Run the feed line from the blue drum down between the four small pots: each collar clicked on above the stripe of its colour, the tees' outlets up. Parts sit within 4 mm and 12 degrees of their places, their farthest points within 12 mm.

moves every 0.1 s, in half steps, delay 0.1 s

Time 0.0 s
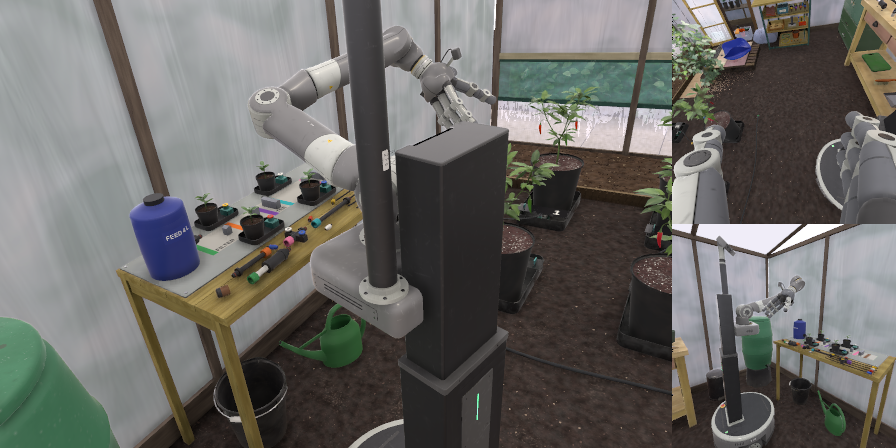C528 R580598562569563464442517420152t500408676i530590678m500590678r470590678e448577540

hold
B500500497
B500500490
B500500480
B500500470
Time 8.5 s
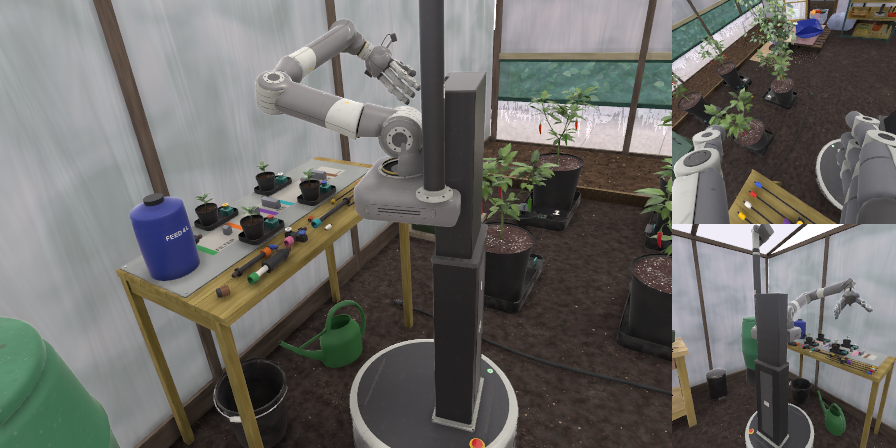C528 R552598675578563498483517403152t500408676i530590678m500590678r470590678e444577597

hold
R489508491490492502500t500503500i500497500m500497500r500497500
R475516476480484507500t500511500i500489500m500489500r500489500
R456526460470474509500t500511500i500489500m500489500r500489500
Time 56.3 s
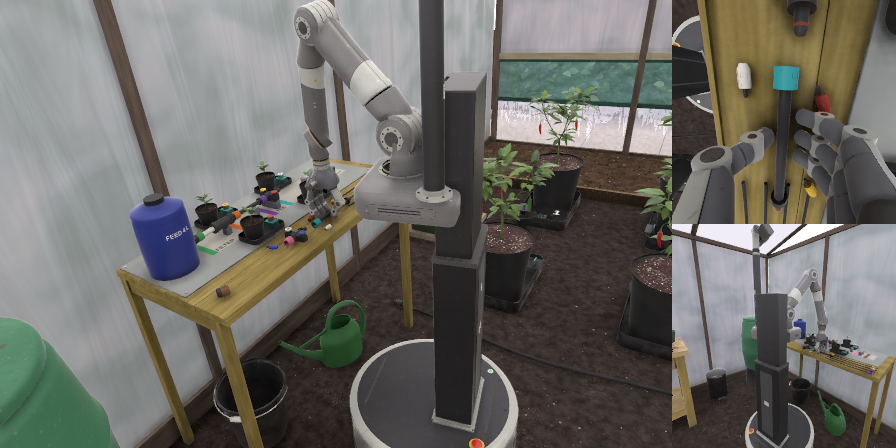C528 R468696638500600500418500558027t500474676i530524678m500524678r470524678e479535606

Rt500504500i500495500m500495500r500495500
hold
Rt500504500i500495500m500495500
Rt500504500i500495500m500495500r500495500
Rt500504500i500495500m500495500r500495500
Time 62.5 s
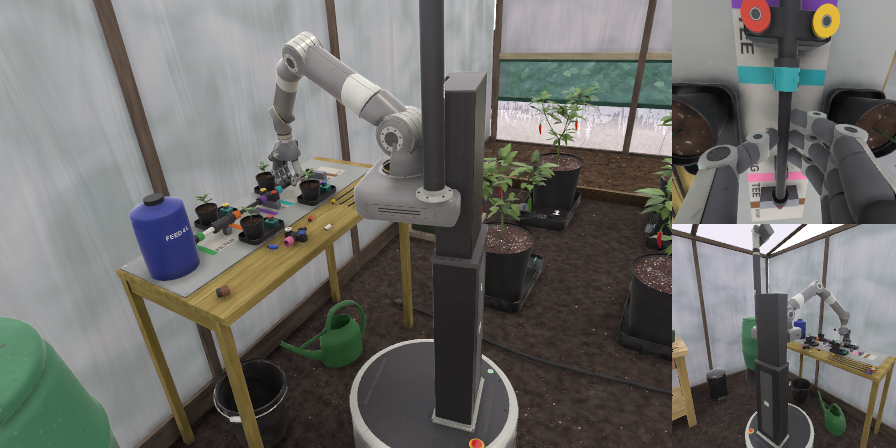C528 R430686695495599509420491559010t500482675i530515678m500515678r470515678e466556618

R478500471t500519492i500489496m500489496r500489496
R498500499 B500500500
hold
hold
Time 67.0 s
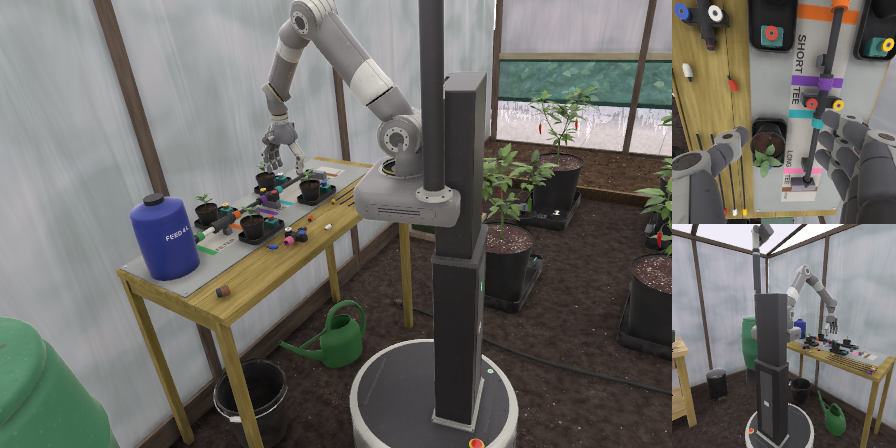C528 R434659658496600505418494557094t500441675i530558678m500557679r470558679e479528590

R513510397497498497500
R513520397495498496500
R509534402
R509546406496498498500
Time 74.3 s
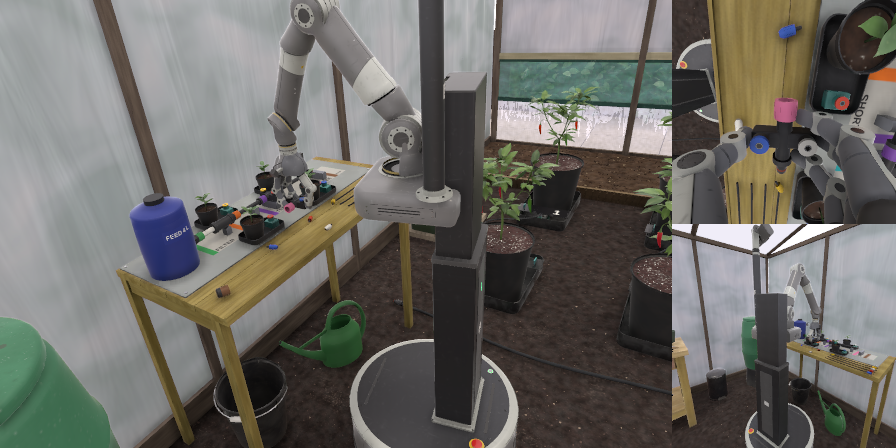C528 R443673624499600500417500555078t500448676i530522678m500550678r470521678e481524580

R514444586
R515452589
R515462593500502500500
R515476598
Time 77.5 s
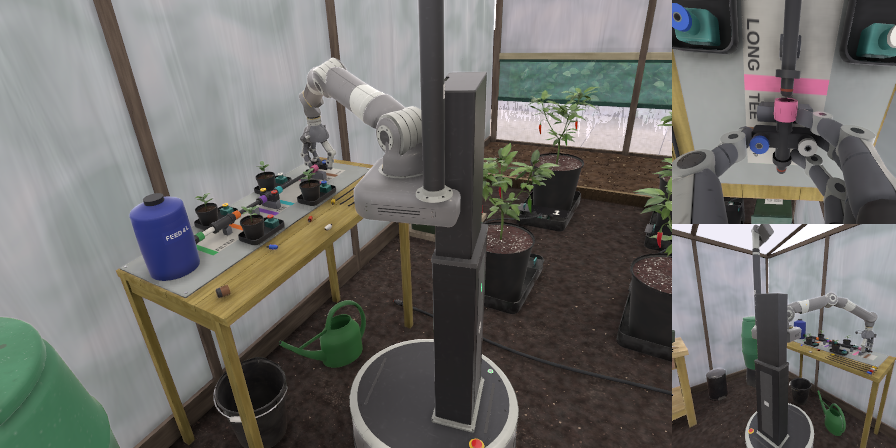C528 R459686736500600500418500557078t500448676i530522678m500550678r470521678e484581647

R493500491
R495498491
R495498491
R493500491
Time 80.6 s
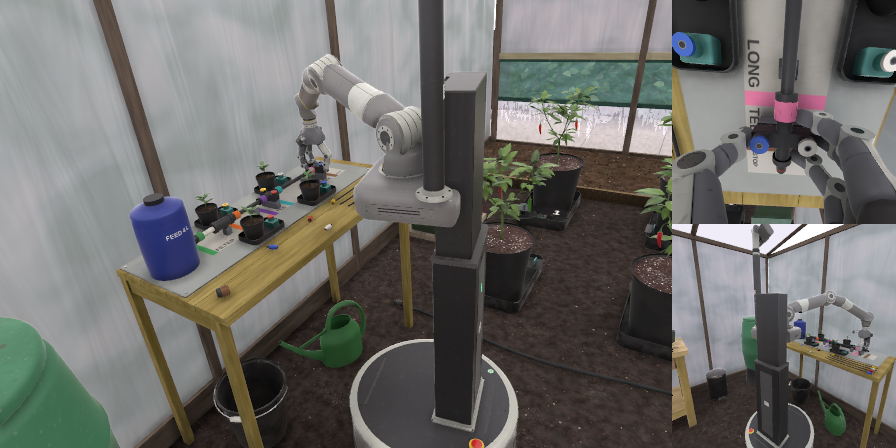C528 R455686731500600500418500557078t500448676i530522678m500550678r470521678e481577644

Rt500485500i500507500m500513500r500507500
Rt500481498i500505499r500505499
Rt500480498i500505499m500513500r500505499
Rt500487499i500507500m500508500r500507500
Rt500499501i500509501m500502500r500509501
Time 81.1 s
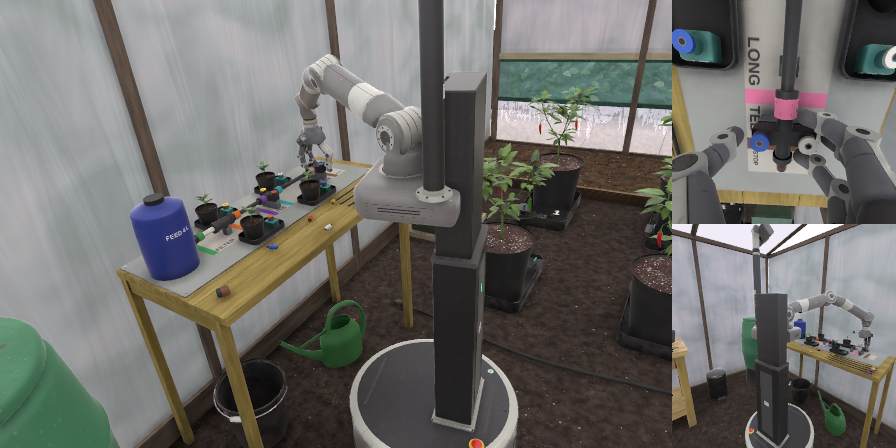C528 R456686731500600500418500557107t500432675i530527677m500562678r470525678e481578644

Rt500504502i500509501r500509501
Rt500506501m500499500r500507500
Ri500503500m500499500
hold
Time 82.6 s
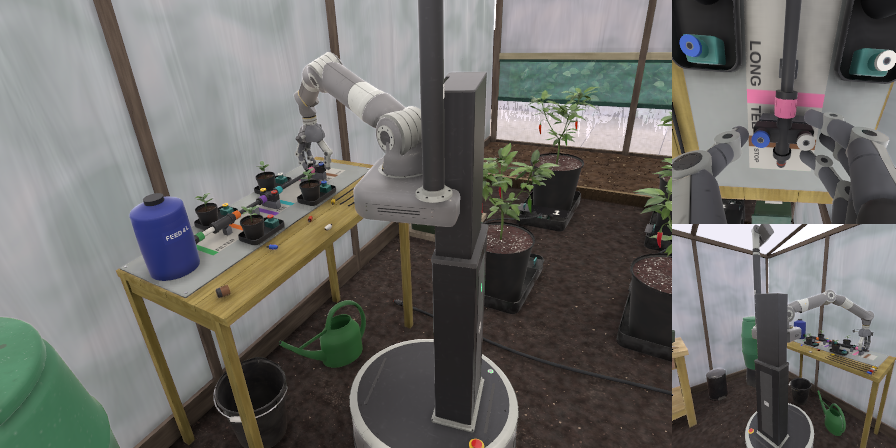C528 R455682731500600500418500557091t500443676i530534678m500557678r470534678e481575643

R481430442500466500500t500512500m500488500
R476438424498454499500t500512500m500488500
R472446412498450499500t500512500m500488500
R471452410498452499500t500502500i500499500m500499500r500499500
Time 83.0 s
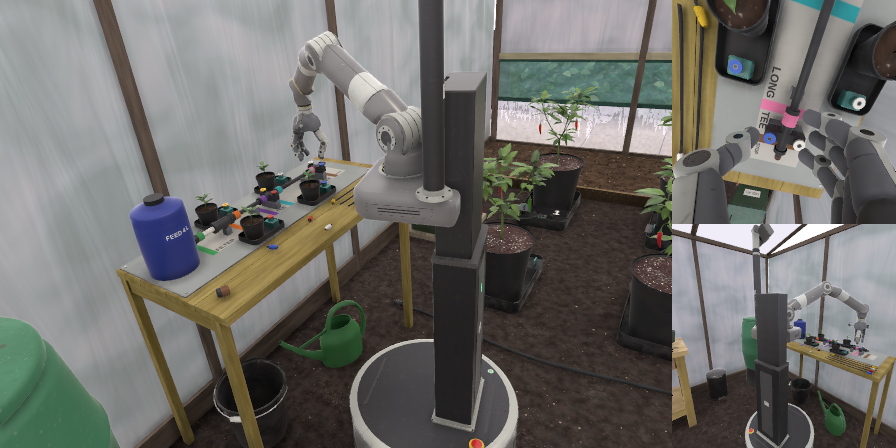C528 R452668719500600501406499534062t500457676i530532678m500543678r470532678e482557633

R471464405498456499500t500507498i500496499m500497499r500495499
R470476402499460497500t500501500i500499500m500499500r500499500
R469488400499462497500t500508498i500497499m500494499r500497499
R466496401498466499500t500502500i500502500m500497500r500502500
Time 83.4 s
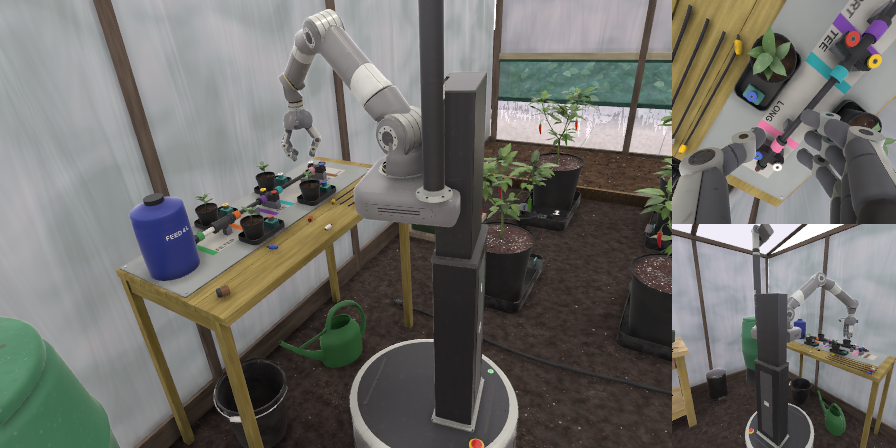C528 R445659698500600501400500500051t500464675i530530678m500538678r470530678e483541620

R468500402498468499500t500501500i500501500m500499500r500501500
R469500400498468499500t500505500i500498500m500498500r500498500e500468448
R469500400498468499500t500499501i500502501r500502501
R467500399498468499500t500499501
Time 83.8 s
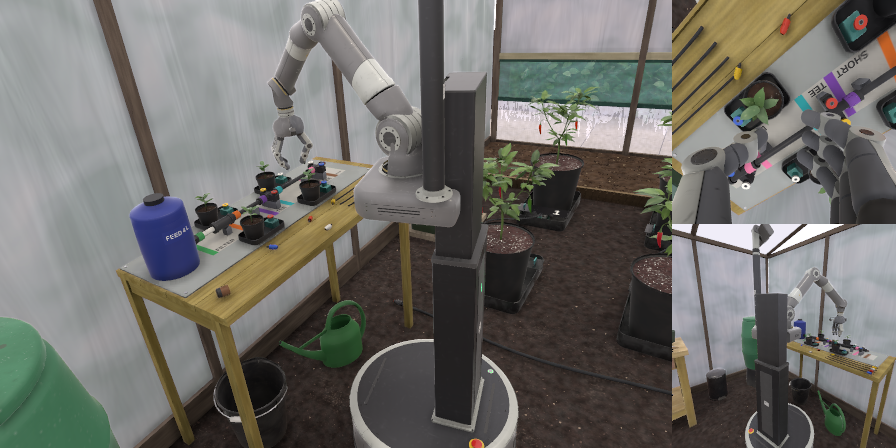C528 R438659676500600501403500474045t500467675i530530678m500535678r470530677e484533608

R468500402500468500500i500502500
R469500400500468500500r500501500
R469500398498468499500
R469500400498468499500
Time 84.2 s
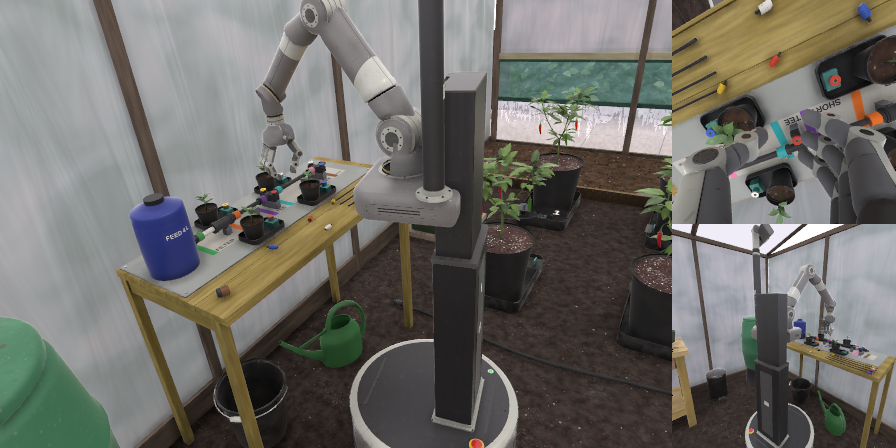C528 R431659653500600501413500451044t500466676i530532678m500533678r470532678e485527598

R468498402500470500500
R469500400498470499500
R469500400498468499500
R468500402500468500500
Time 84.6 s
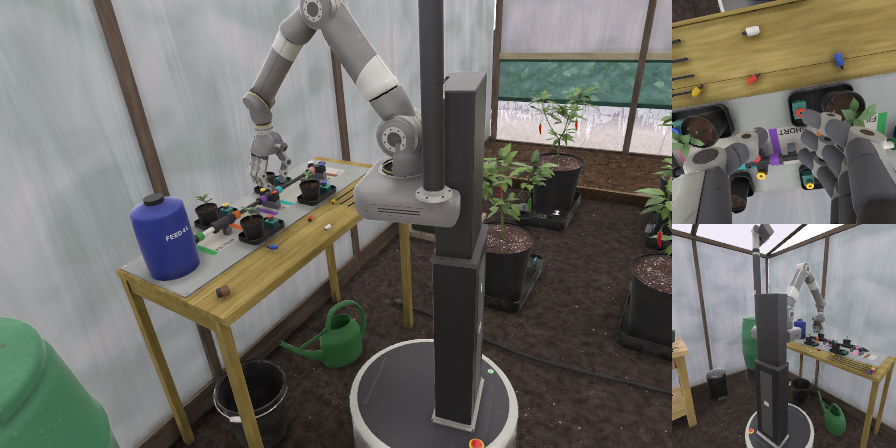C528 R424659630500600501428501431044t500466676i530532678m500533678r470532678e486524590

R468500402500468500500
R469500400498468499500
R469504400498468499500
R469508400499468502500
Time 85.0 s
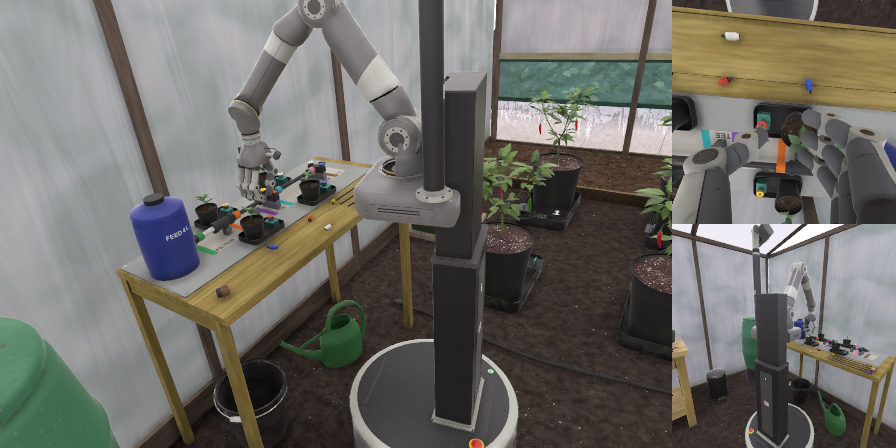C528 R417659608500600501447501415044t500466676i530532678m500533678r470532678e485523583

R470514402499466502500e480506470
R469520404500466500500
R469526404498466499500
R471534405498466499500
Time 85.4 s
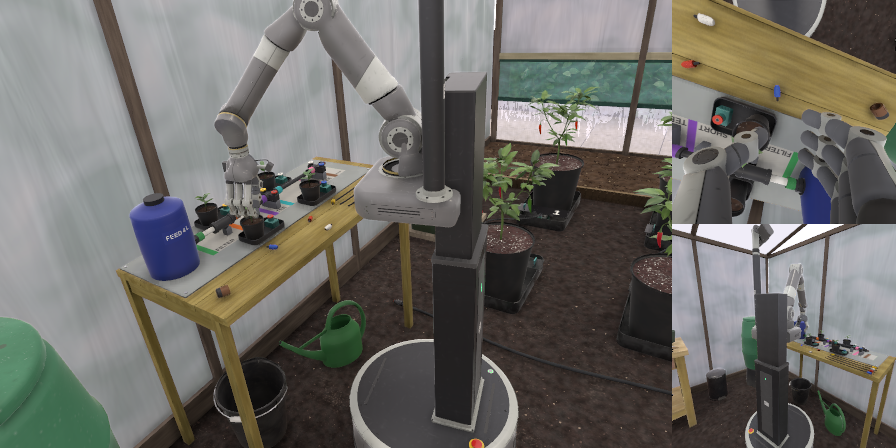C528 R410662586500600501471501404044t500466676i530532678m500533678r470532678e481524577

R472536408499466502500
R470538407499466502500
R472540408500466500500
R471540410500466500500
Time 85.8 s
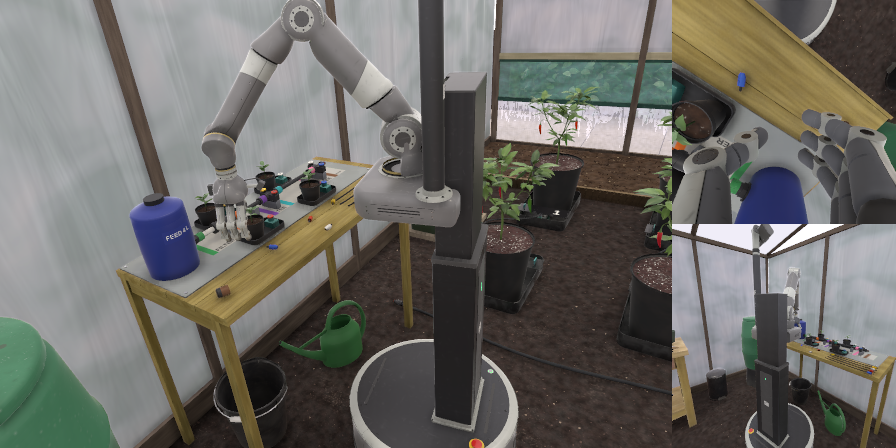C528 R404670565500600501497501400044t500466676i530532678m500533678r470532678e472530571

R471540410499466502500
R471540410499466502500
R474538413499468502500
R474534422499472502500e468536463
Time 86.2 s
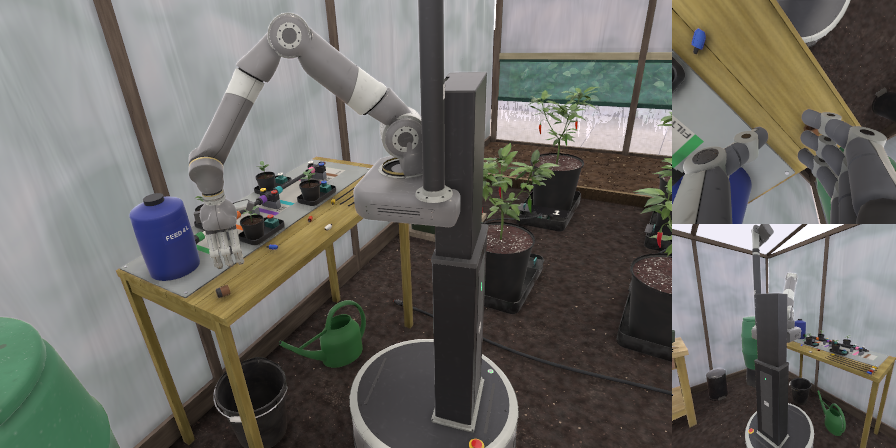C528 R397679544500600501524501403044t500466676i530532678m500533678r470532678e462538564

R482526440497478501500e476530470
R490516463498486499500
R495506485500494500500
R497500497499498502500
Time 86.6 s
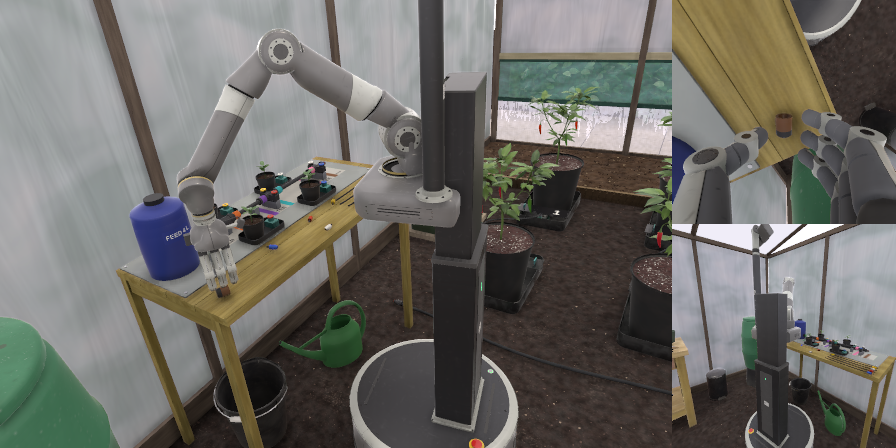C528 R393685531501600500540500408044t500466676i530532678m500533678r470532678e456545557

hold
hold
R500512500
R499526497
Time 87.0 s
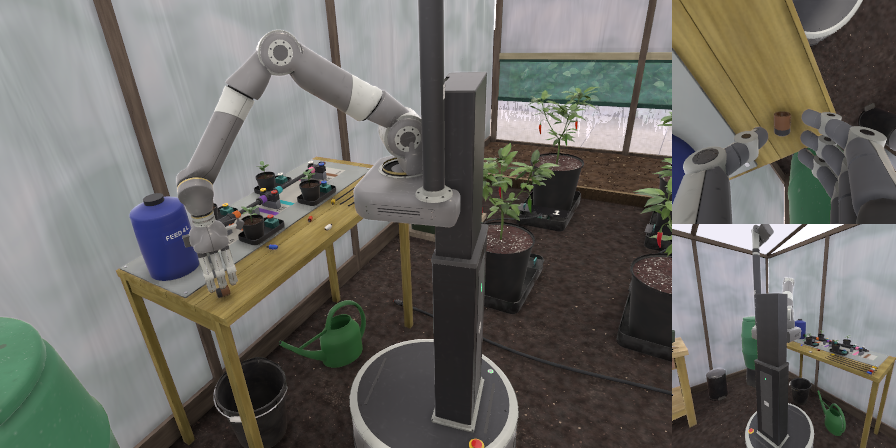C528 R393685530500600500541500409044t500466676i530532678m500533678r470532678e456545557

R499536497
R498540499
R500536500
R500526500
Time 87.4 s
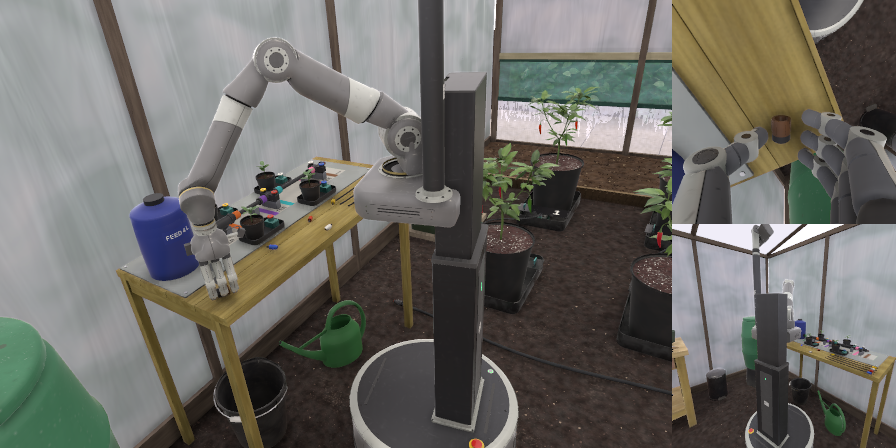C528 R392693530500600500541500409044t500466676i530532678m500533678r470532678e452550556

R500514500
hold
hold
hold
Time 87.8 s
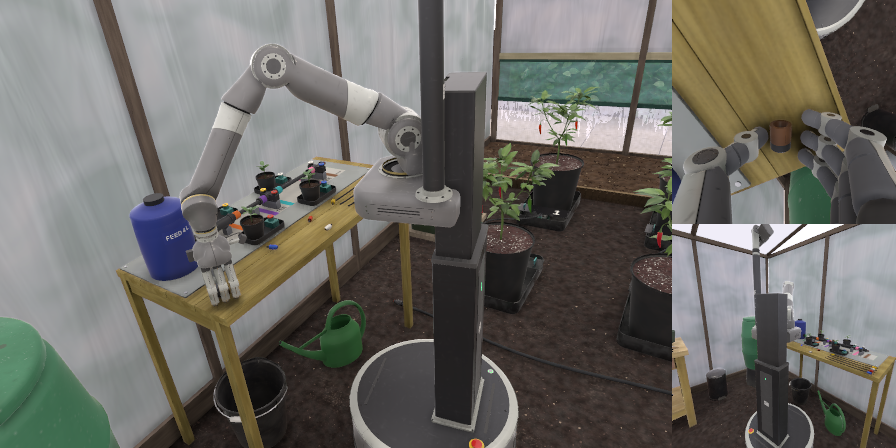C528 R392697530500600500541500409044t500466676i530532678m500533678r470532678e451552556

Rt500510501m500495502
Rt500511501m500488497
Rt500512500m500488497
Rt500513499m500488497
Rt500514498m500488496
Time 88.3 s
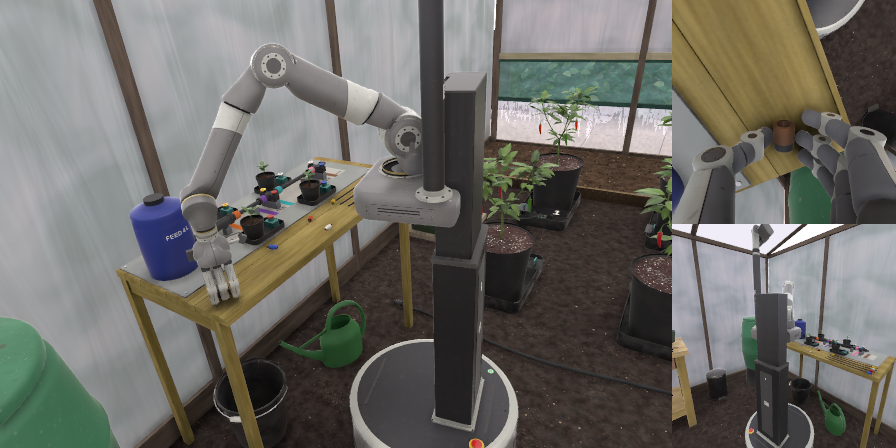C528 R392696530500600500541500409026t500475677i530532678m500524676r470532678e451552556

Rt500515497
Rt500516496
hold
Rm500485495
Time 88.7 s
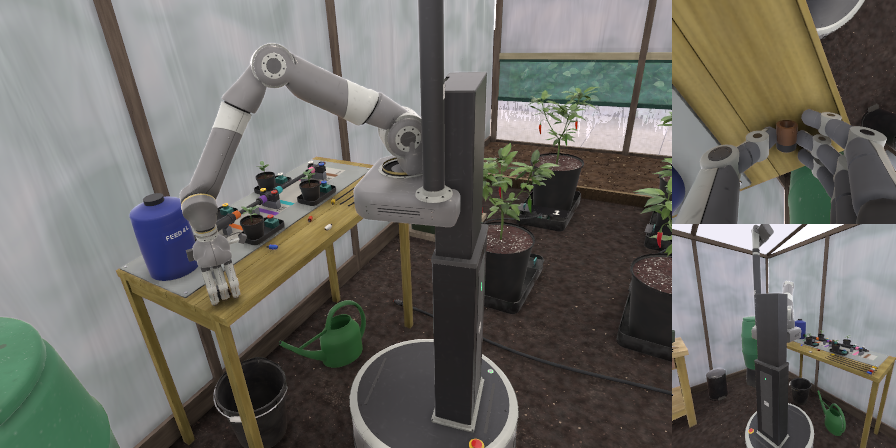C528 R392696530500600500541500409022t500480677i530532678m500526677r470532678e451552556

Rt500512496m500483494
hold
hold
R501482503
R502462510500502500500
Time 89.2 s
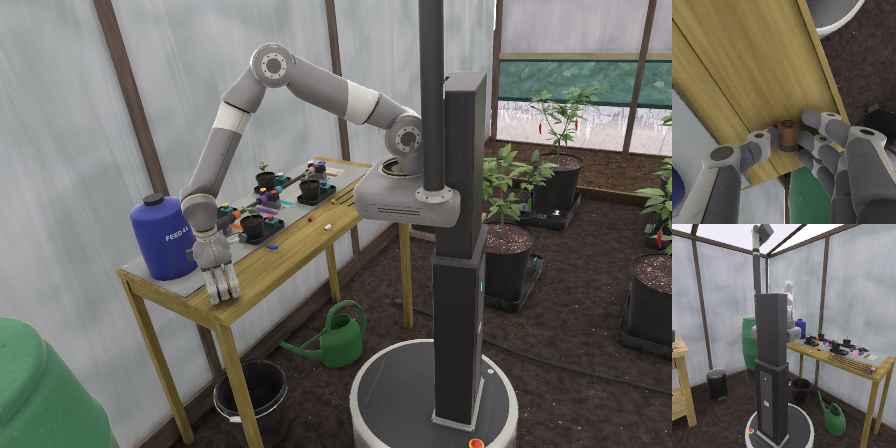C528 R392696530500600500541500409022t500482677i530532678m500527677r470532678e451552556

R513448536500512500500
R525446565500522500500
R528446582501528503500
R532450588501530503500
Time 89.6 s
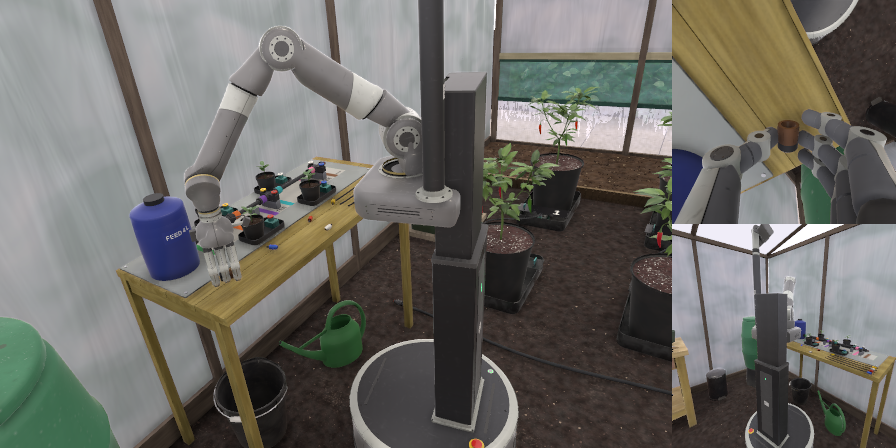C528 R396685540499600500530501405022t500482677i530532678m500527677r470532678e457543560

R533450590500530500500
R533450592500532500500
R533450592502532501500
R533450590502532501500
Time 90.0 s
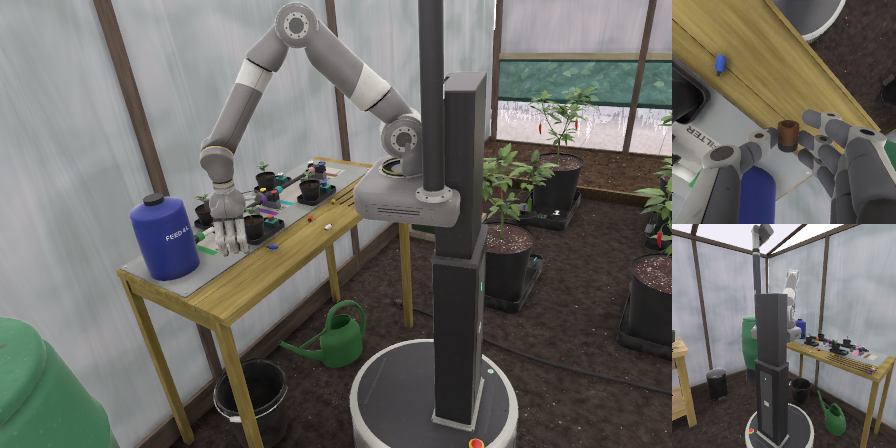C528 R403673560497600501506501400022t500482677i530532678m500527677r470532678e469532569

R532450589502530501500
R533452592500530500500
R533454592500532500500
R533458592502532501500
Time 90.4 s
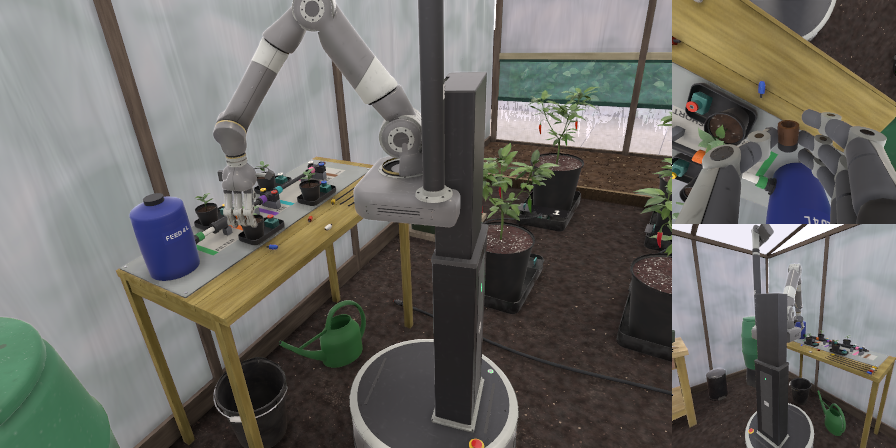C528 R410662580496600502482501402022t500482677i530532678m500527677r470532678e481524575

R534464595501530503500
R535472597499530502500
R536480600499532502500e524490515
R538490601502532501500
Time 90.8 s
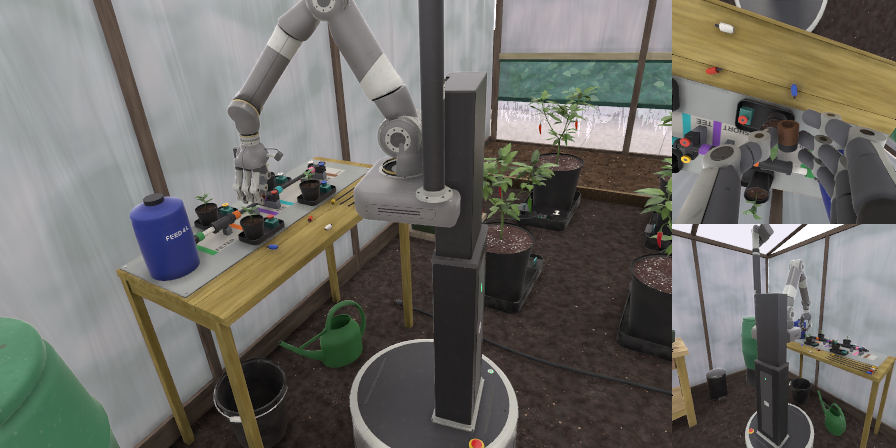C528 R418655602495600503458500409022t500482677i530532678m500527677r470532678e491519579

R538496601502530501500
R537500603499530502500
R536500604499530502500
R537500603501530503500
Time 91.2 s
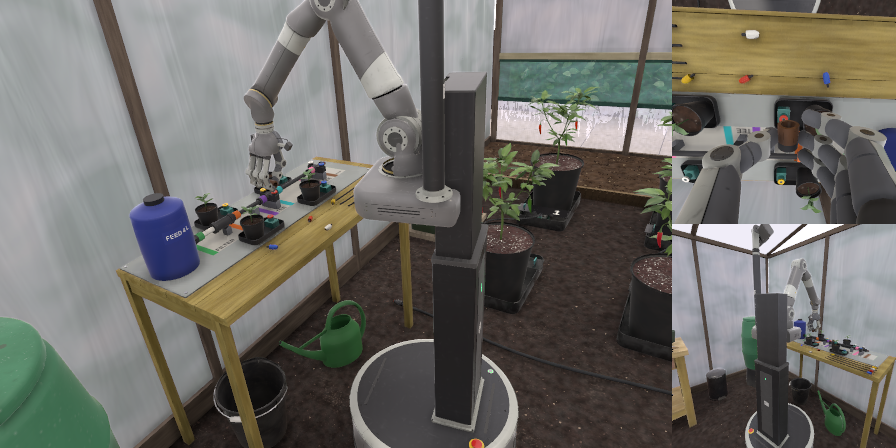C528 R426654625494600504438499422022t500482677i530532678m500527677r470532678e493519584

R536500600501530503500
R538500601501530503500
R537500603502530505500
R539500603503530508500
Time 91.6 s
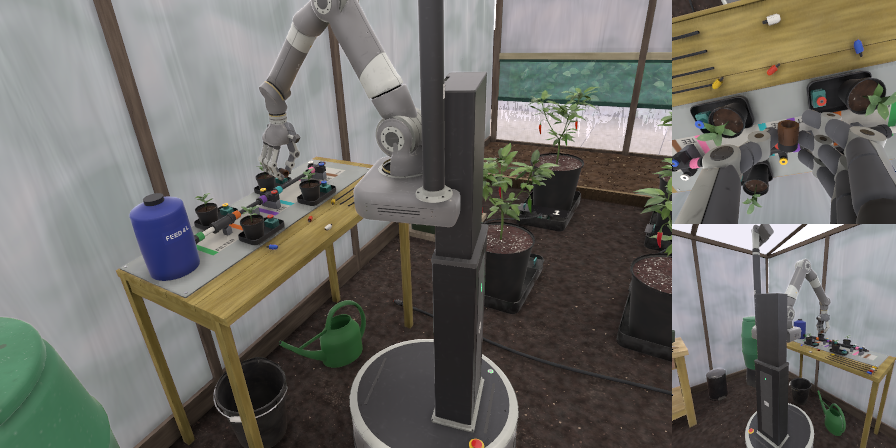C528 R434654648493600505421498438022t500482677i530532678m500527677r470532678e494520592

R538500601504530510500
R538500601505530515500
R539500599507530518500
R540500600508528521500
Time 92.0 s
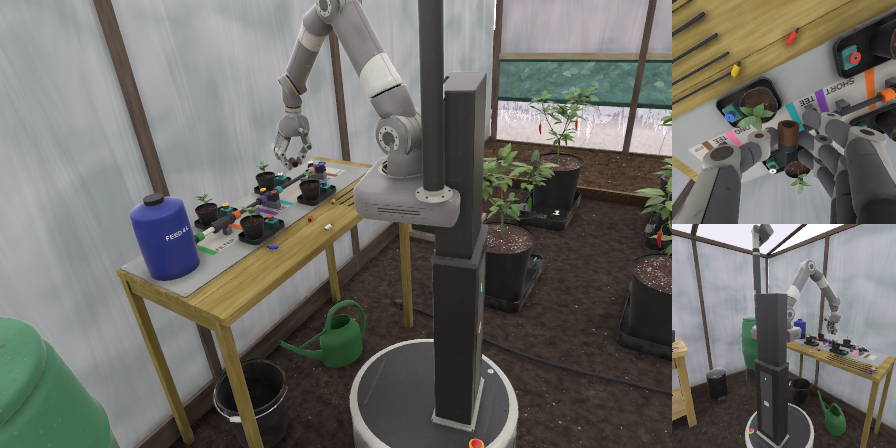C528 R443654671485598510410491458022t500482677i530532678m500527677r470532678e496523601

R539500599508528523500e527510540
R539500599507530525500e530512543
R539502599507528525500
R540500601507528525500
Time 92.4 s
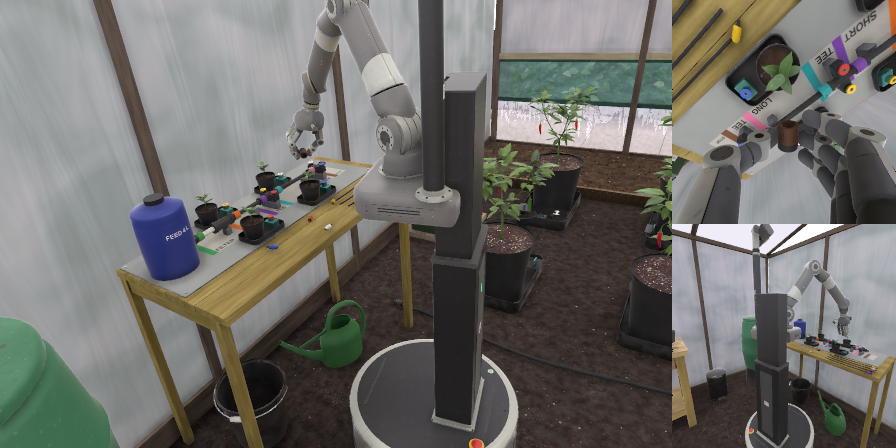C528 R451654693472594520405476479022t500482677i530532678m500527677r470532678e502525610

R540504600504528528500
R537510598503528529500
R537524598502530531500
R533538592500532535500
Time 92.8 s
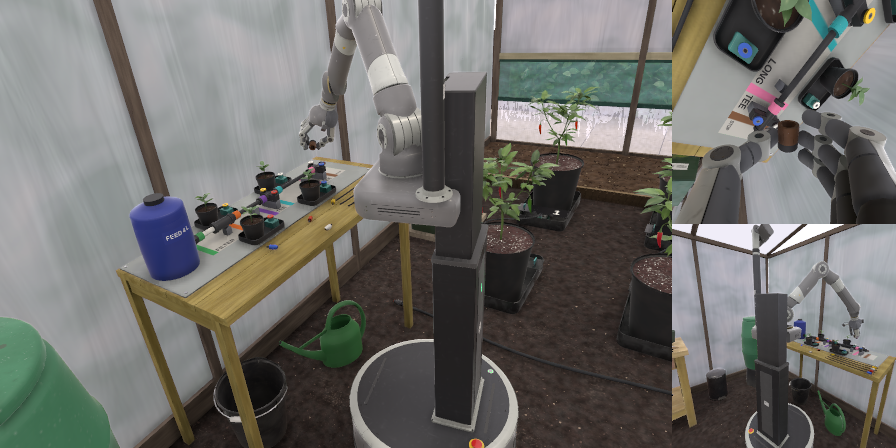C528 R460656716459587529409458499022t500482677i530532678m500527677r470532678e512531624

R531554585500532537500
R529564580497532538500e606586584
R528570573494530539500e609602576
R526572567494528539500e606614567
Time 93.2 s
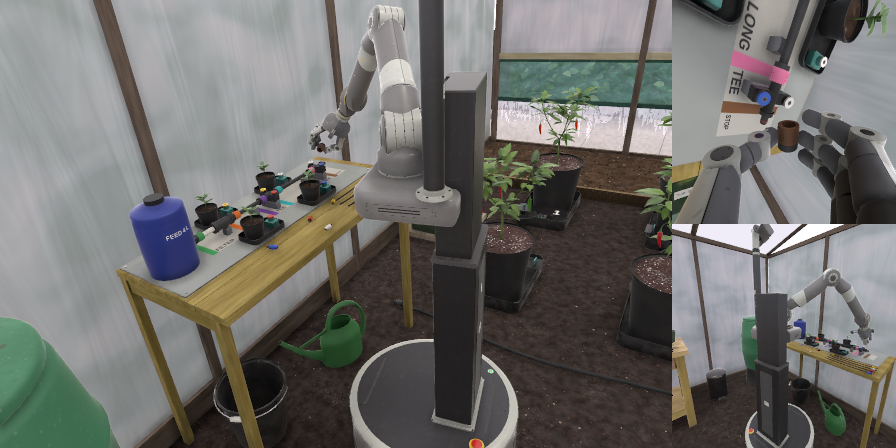C528 R467669735446575539426436521022t500482677i530532678m500527677r470532678e531545642

R523572560496526535500
R515568547496520531500
R505556524499512519500
R494540504
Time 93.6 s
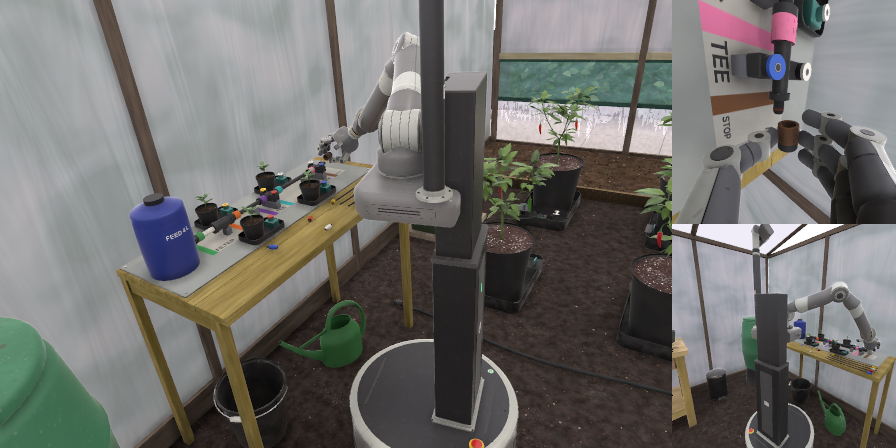C528 R471684747437563545448422536022t500482677i530532678m500527677r470532678e550570654

R492518494501500503500
hold
R498500499
hold
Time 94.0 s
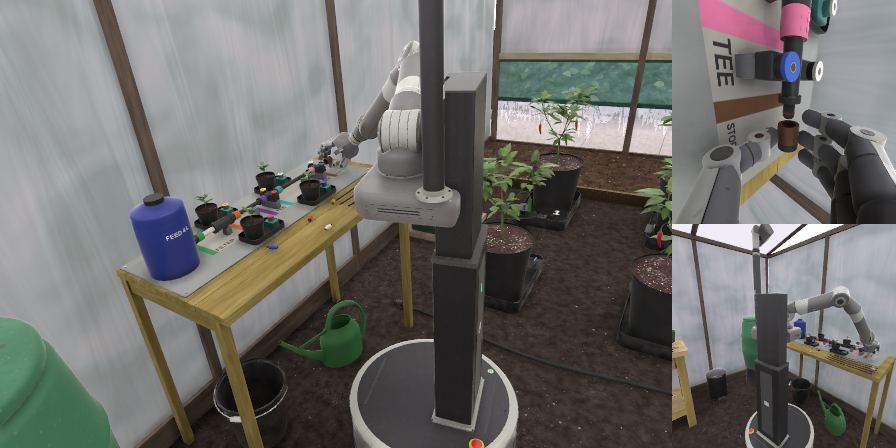C528 R471688747436562546450421536022t500482677i530532678m500527677r470532678e554577655

hold
hold
R498500499
R496500498
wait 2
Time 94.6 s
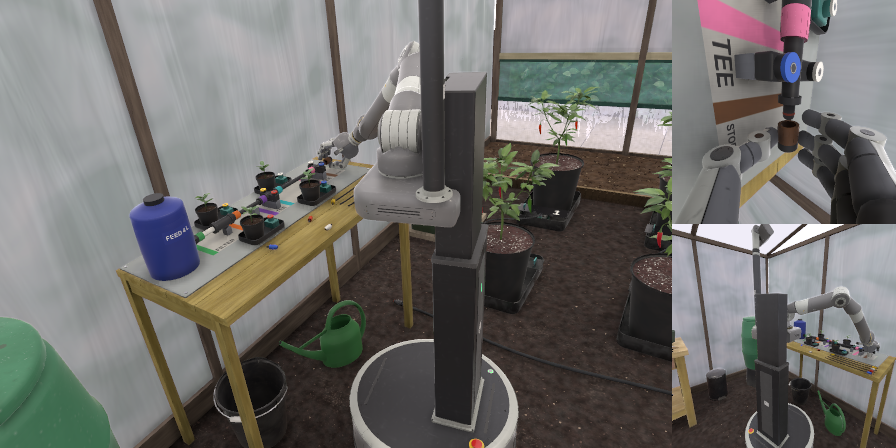C528 R470688747436562546450421536022t500482677i530532678m500527677r470532678e554577655

hold
R501500498
R500502496497502501500
R499502493
R497502492499502502500
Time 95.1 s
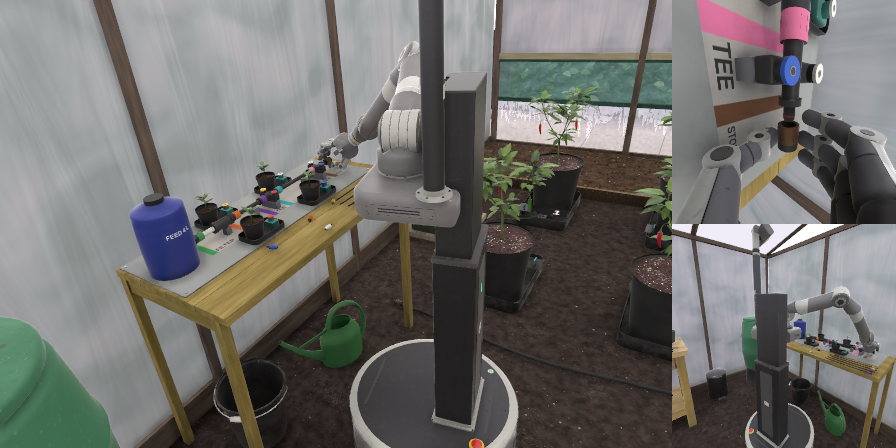C528 R470688746436562546450421537022t500482677i530532678m500527677r470532678e555577655

R495500491
R493498491
R493500491
R493500491
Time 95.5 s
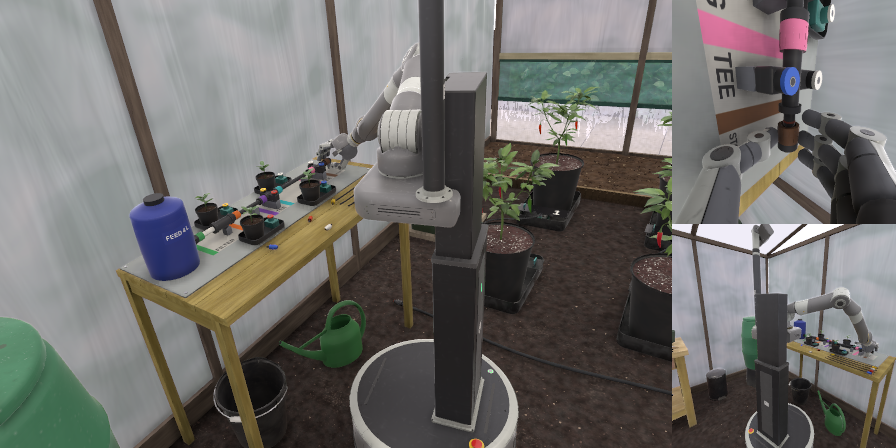C528 R469689744436562546451421538022t500482677i530532678m500527677r470532678e558579655

R495500491
R492500488
R491500490
R493500491
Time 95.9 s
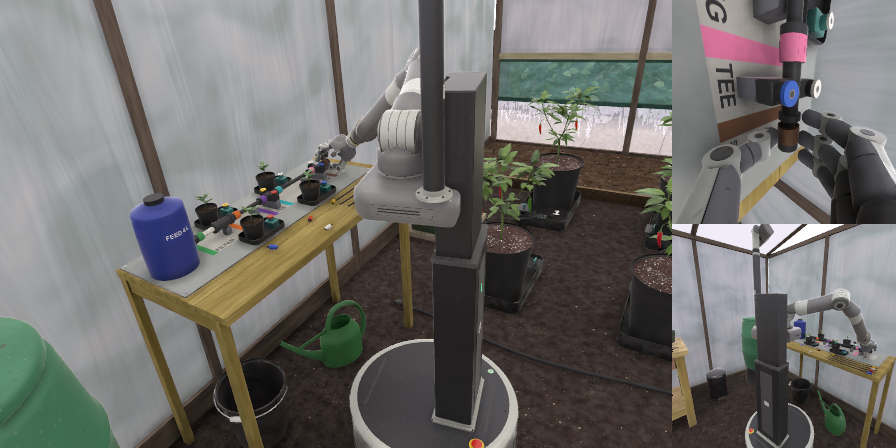C528 R467689742436562546451421538022t500482677i530532678m500527677r470532678e561581655

R493502491
R493502491e532532496
R493500491e532534496
R490500487e528536496
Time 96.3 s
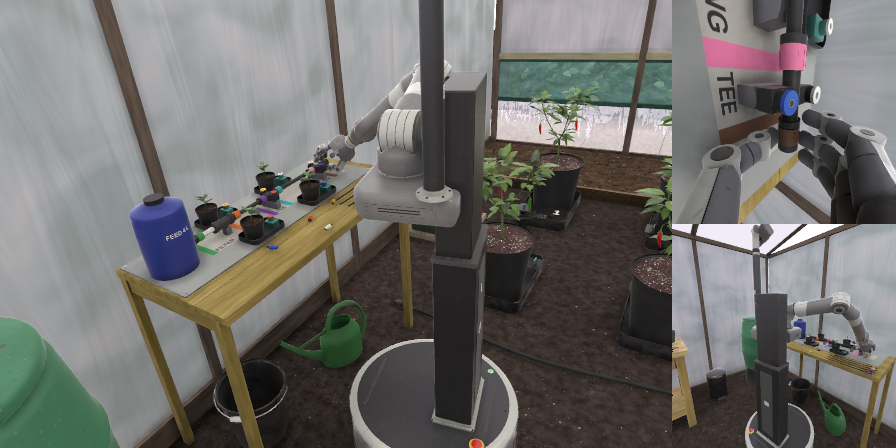C528 R466689740436562547451421538022t500482677i530532678m500527677r470532678e567586654

R488502486e524532495
R485500483e519526495
R484500480e514522497
R497502501
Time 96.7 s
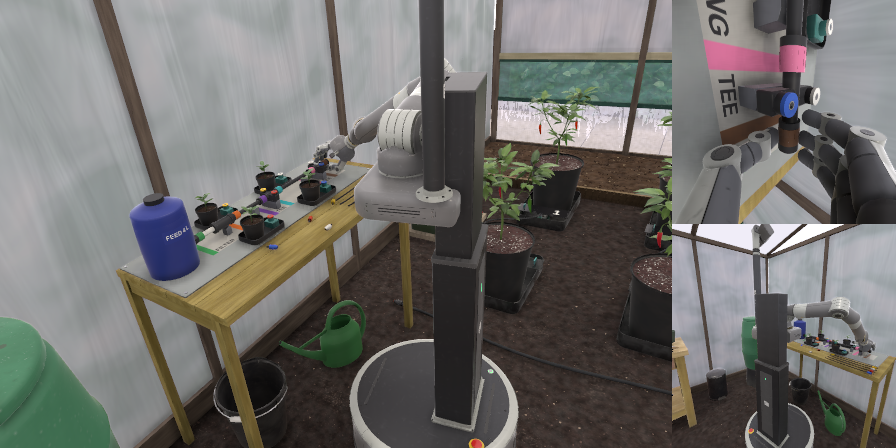C528 R466688740437562547451421538022t500483677i530532678m500528677r470532678e573592652

hold
hold
hold
hold
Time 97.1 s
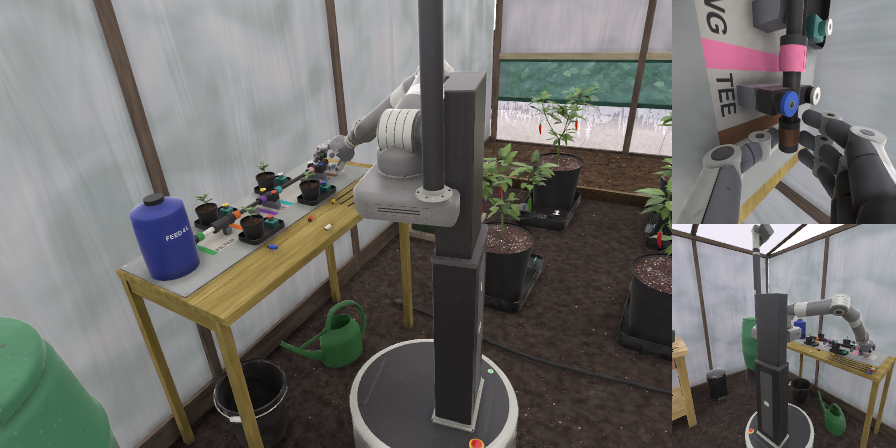C528 R466689740436561547452421538022t500483677i530532678m500528677r470532678e569588653

R497500497
R498500499
R499500502
R501500503
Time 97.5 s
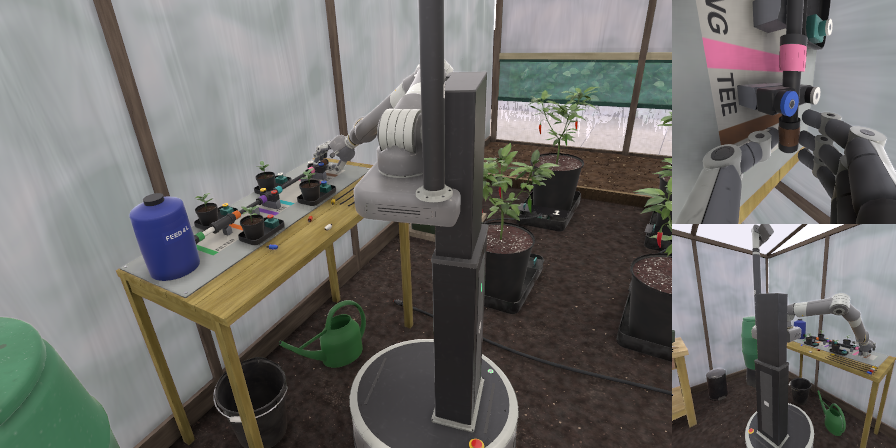C528 R466689740436561546451421538022t500483677i530532678m500528677r470532678e568587654

R501500503
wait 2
Rt500506498m500490497
Rt500501500m500499500
Rt500499500i500502500m500501500r500502500
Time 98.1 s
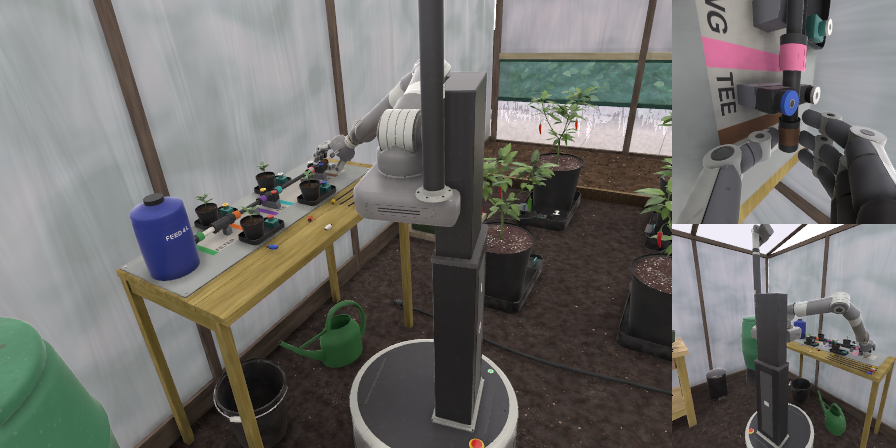C528 R466689740436561546451421538023t500482677i530532678m500529677r470532678e566586654

R500500500t500497500i500503500m500502500r500503500
Rt500496500i500505500m500503500r500505500
Rt500490499i500507500m500507500r500507500
Rt500479499i500512500m500514501r500512500
Rt500482499i500508500m500510501r500508500
